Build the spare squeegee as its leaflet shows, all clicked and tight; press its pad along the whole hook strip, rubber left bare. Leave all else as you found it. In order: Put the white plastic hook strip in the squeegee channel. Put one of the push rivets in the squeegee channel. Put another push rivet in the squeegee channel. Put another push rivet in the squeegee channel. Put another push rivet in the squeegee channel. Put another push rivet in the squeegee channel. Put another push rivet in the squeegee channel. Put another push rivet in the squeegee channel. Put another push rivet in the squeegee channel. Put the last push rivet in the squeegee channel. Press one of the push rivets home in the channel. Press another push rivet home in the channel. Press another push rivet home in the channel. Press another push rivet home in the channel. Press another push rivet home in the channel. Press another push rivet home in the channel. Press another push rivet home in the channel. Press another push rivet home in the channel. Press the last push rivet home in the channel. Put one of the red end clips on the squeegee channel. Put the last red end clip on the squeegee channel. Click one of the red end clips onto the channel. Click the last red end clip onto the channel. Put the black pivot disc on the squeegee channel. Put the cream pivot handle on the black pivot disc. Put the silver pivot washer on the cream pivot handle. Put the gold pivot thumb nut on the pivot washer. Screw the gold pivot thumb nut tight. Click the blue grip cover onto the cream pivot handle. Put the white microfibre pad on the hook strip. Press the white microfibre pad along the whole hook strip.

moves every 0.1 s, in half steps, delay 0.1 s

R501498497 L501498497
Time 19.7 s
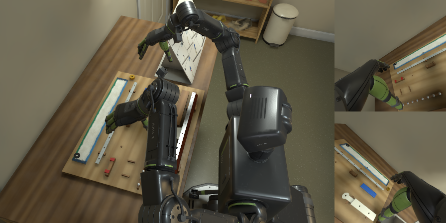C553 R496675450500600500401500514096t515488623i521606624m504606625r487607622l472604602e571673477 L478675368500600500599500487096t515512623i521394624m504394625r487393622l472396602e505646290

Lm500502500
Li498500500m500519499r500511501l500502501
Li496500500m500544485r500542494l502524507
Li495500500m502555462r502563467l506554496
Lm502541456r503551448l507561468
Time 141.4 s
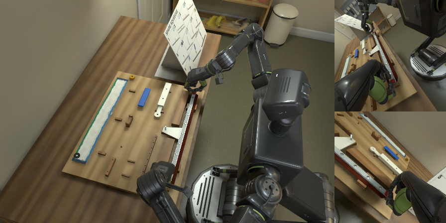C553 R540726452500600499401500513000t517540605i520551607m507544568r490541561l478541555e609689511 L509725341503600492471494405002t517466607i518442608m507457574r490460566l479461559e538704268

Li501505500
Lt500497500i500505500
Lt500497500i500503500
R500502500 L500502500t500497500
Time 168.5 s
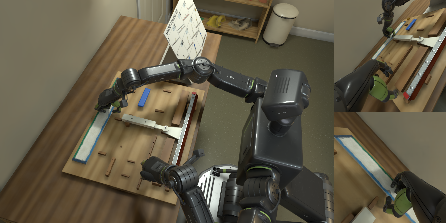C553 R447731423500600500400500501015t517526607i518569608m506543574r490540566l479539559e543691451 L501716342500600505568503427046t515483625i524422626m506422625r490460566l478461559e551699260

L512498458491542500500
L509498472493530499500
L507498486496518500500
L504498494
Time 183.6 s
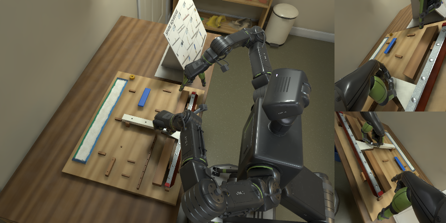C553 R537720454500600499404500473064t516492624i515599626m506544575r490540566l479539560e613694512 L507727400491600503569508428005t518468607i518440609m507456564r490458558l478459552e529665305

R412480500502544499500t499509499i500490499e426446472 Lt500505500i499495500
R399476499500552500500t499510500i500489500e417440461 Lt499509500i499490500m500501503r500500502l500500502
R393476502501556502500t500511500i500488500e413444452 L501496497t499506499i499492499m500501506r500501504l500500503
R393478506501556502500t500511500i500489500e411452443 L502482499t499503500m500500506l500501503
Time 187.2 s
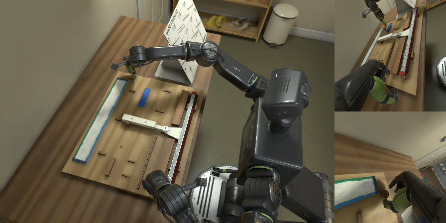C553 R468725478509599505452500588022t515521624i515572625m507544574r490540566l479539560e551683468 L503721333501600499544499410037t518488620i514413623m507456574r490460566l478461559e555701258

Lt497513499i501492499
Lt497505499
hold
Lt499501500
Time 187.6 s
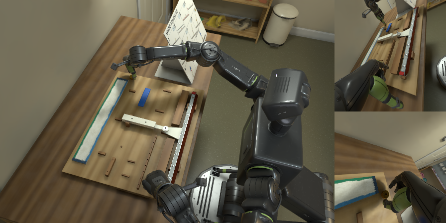C553 R468725478509599505452500588022t515521624i515572625m507544574r490540566l479539560e551683468 L503721333501600499544499410071t515512623i515394624m507456574r490460566l478461559e555701258

hold
Rt500504500i500498500
R503506503t500505500i500497500
R503516503t500505500i500497500
R503520503t500504500i500497500
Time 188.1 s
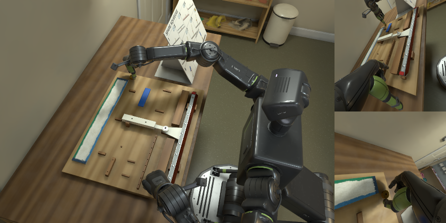C553 R468726478509599505452500588017t515525624i515570625m507544574r490540566l479539560e551684468 L503721333501600499544499410072t515512623i515394624m507456574r490460566l478461559e555701258

R501516502t500504500i500497500
R501508502t500501500i500497500
Rt500498500i500497500
Rt500498500i499497500
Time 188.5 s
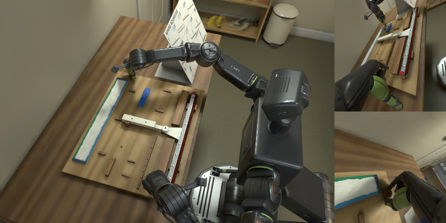C553 R468729478509599505452500588013t515528624i516567625m507544574r490540566l479539560e551685469 L503721333501600499544499410072t515512623i515394624m507456574r490460566l478461559e555701258

Ri500497500
Rt500502500i500499500
Rt501507499i501495499m500500498r500500498l500500498
Rt501512497i501490497m500500497r500500497
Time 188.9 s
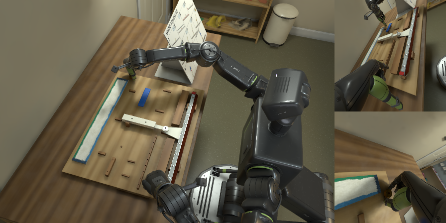C553 R468729478509599505453500588013t515527624i515565625m507544574r490540566l479539560e551685469 L503721333501600499544499410072t515512623i515394624m507456574r490460566l478461559e555701258

R503498501t501512497i502489497m500500497l501500497
R503492501t501512497i502488497m500500497r500500497
R503480501m500500497r500500497l501501498
R503460501m500500497r500500497l501500498
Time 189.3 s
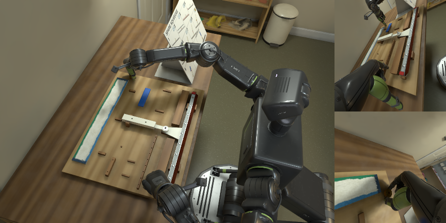C553 R468729478509599505452500588009t515530624i516564625m507544571r490540563l479539557e551685469 L503721333501600499544499410072t515512623i515394624m507456574r490460566l478461559e555701258

R504444498498498501500m500500497r500500497l500500498
R515440476500490500500
R531446447500480500500m500500497r500501497l500500498
R543462424500472500500
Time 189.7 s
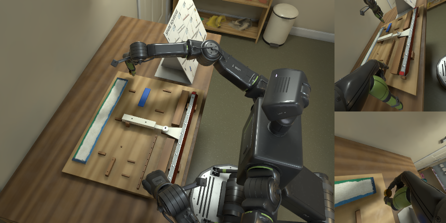C553 R469719476509599505450500587009t515530624i516564625m507544567r491540559l479540554e552680467 L503721333501600499544499410072t515512623i515394624m507456574r490460566l478461559e555701258

R550484412500468500500m500500497l500501498
R553496404499466498500
R554498401499466498500m500501498r499501499
R553496402497464499500
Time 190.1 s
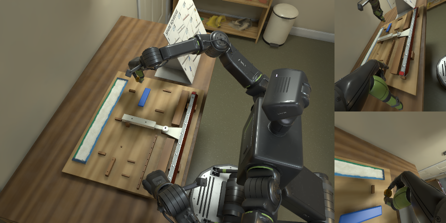C553 R478714457507599508431500573009t515530624i516564625m507544564r491541557l479540552e559673473 L503721333501600499544499410072t515512623i515394624m507456574r490460566l478461559e555701258

R553496404497464499500r499501499l500501499e518480501
R553498404500466500500
R554498401500466500500 L503496501
R553496402497464499500r500502499
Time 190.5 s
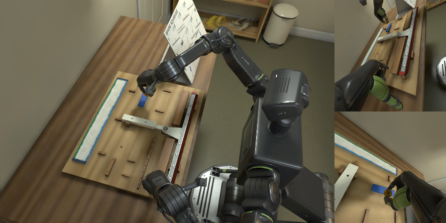C553 R491714433505599510413499550010t515530624i516564625m507545563r490542556l478542551e563668472 L503721333501600499544499410072t515512623i515394624m507456574r490460566l478461559e555701258

R552498405497464499500
R549498408499466498500
R546498416500470500500
R538504433500480500500
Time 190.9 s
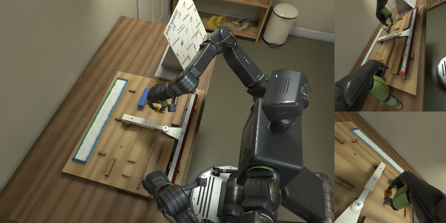C553 R500714415503599510404500529010t515530624i516564625m507545563r490543555l478542551e563667469 L503720333501600499544499410072t515512623i515394624m507456574r490460566l478461559e555701258

R529510452497488499500
R520512467
R515514474
R511508484
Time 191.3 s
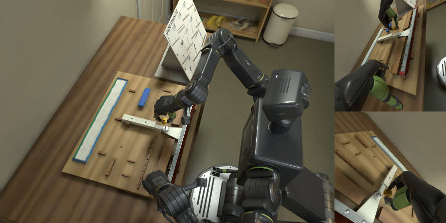C553 R507716402502600510402500518010t515530624i516564625m507545563r490543555l478542551e560666464 L503720333501600499544499410072t515512623i515394624m507456574r490460566l478461559e555701258

hold
R503498501
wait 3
R501498502
R499498503
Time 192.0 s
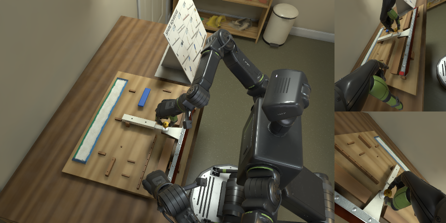C553 R507717401502600509402501518010t515530624i516564625m507545563r490543555l478542551e560666464 L503720333501600499544499410072t515512623i515394624m507456574r490460566l478461559e555701258

hold
hold
hold
R503500503502500504500
R505502502502500505500
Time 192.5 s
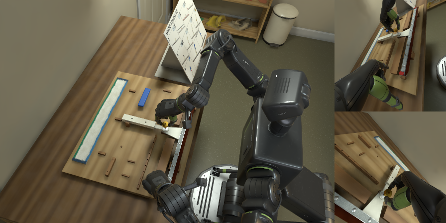C553 R507717401502600509402501518010t515530624i516564625m507545563r490543555l478542551e560666464 L503720333501600499544499410072t515512623i515394624m507456574r490460566l478461559e555701258

R505504502
R503504503
hold
hold
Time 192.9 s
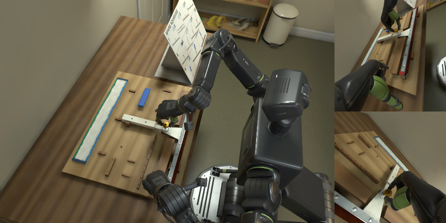C553 R508718401500599511402498518010t515530624i516564625m507545563r490543555l478542551e560666464 L503720333501600499544499410072t515512623i515394624m507456574r490460566l478461559e555701258

hold
R503500501
R502504499
R500506500
R501506502
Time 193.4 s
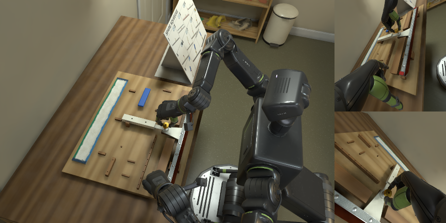C553 R508719401500599511402498518010t515530624i516564625m507545563r490543555l478542551e560666464 L503720333501600499544499410072t515512623i515394624m507456574r490460566l478461559e555701258

R503508503
R503510501
hold
R501500502
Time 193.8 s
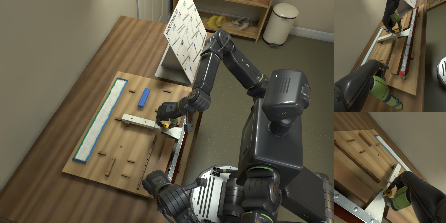C553 R508721401500599511402498518010t515530624i516564625m507545563r490543555l478542551e560667464 L503720333501600499544499410072t515512623i515394624m507456574r490460566l478461559e555701258

hold
hold
Rt501506499i500494499 L501496508500494500500t500489502i500511502
Rt500501500i500500501 L502496514500490500500
Rt500498500i500502500 L503496516500488500500t500487501i500513501
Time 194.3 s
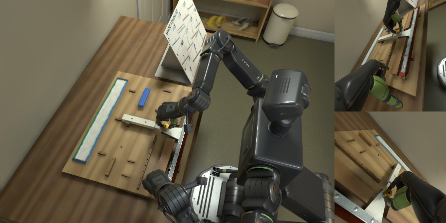C553 R508721401500599511402498518011t515529624i516565626m507545563r490543555l478542551e560667464 L503720334501600499547499412059t515504625i515404626m507456574r490460566l478461559e554701259

Rt500496500i501504500 L503496516500486500500t500490500i500511500e501488502
L502496514500486500500t500491499i500511499
R501496502 L503494516500488500500t500491500i500511500
R503480503t500498500i499501500m500499505r500498504l501498502 L503496516500488500500t500490500i500512500
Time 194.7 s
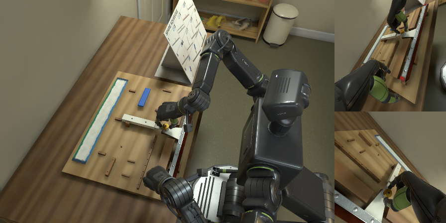C553 R508721401500599511402498518016t515526624i516569626m507545563r490543555l478542551e560667464 L504720337501600499556499417040t515492625i515417625m507456574r490460566l478461559e554698259

R506464508498498501500m500499506l501498505 L503496516500486500500t500489500i500512500
R520466535498492501500m500500506r500498507l500499504e531490541 L503494516501486502500t500491500i500505500
R538478566496484500500m499500506r500500504l500499503e549502579 L503494516501488502500t500491500i500504500
R551490589495478498500i500501499m499500505r500500502l500500502e561522606 L504494518498488501500t500499499i500504499
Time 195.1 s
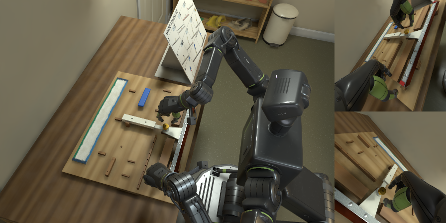C553 R510716406499600510401498514017t515524624i515569626m507544569r490541561l478540555e563665468 L504719340501600500563500422024t515481625i516427625m507456574r490460566l478461559e553697260

R555498598495474498500m500499504r500500502e573538614 L504494524498484501500t500497500i500503500
R556502600495474498500m500500502r500500502l501500502e584548609 L505494540500476500500t500497499i500503499
R558502599495474498500r500500502e591558601 L504492557500468500500t500492499i500506499m500500497r500500497l501500498
R558500599495474498500r500500502l500500502e600566591 L505488579500458500500t500499500i500501500m499500500r500499500l501500500
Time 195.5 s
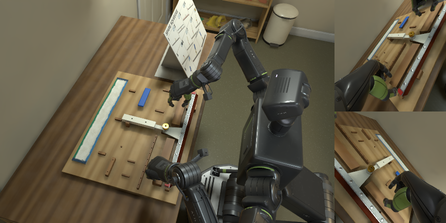C553 R524715429499600505400499493018t515524624i516570625m506543574r490541564l479539558e584676497 L504718348501600499576499435016t515476624i516432624m507456573r490460565l478461559e549689265

R556500600495474498500l500500502e604570576 L508488595500452500500t500496500i500504500m500500499r500500499l501500499
R552502597494476496500r500499501e603568559 L509486603500448500500t500503501i500496501m500500502r500500502l500500501
R547502586497478497500r500499501 L509486603502446499500r500500501
R538500564497482499500 L508486602503444501500e475402636
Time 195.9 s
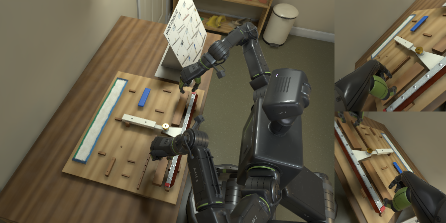C553 R535716449500600500403500475018t515524624i516570625m506543574r490540566l479539560e606690511 L506715370501600499595499468017t515476624i516431625m506457574r490460566l479461559e540667286

R525498541497488499500 L506488601501444502500t500501500i499499500e487414646
R511498519499494498500 L506486601500444500500e496430653
L506490596502446499500e502450650
L506496581502456499500
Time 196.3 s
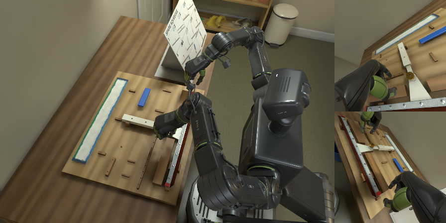C553 R538716455500600499405500470018t515524624i516570625m506543574r490540566l479539560e612694512 L507713391501600499600499509018t515477625i515430625m506456574r490460566l479461559e538651318

L505506559500466500500
L503518531501480502500
L502524510
L500516500
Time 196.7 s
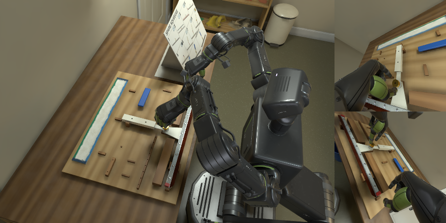C553 R538716455501600499405500470018t515524624i516570625m506543574r490540566l479539560e612694512 L507715400500600499597500525018t515477625i515430625m506456574r490460566l479461559e538650331

hold
L501500497
hold
hold
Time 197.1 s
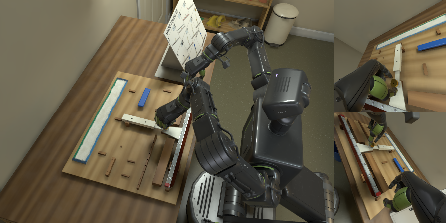C553 R538716455501600499405500470018t515524624i516570625m506543574r490540566l479539560e612694512 L507717400500600500597500525018t515477625i515430625m506456574r490460566l479461559e538651332

hold
L498498496
R500498496 L498500495
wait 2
L501498497
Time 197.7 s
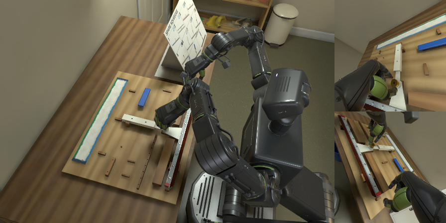C553 R538716454501600499405500470018t515524624i516570625m506543574r490540566l479539560e611694512 L507717400500600500597500525018t515477625i515430625m506456574r490460566l479461559e538651331

hold
L501502497
L501510497
L502516499
L502516499
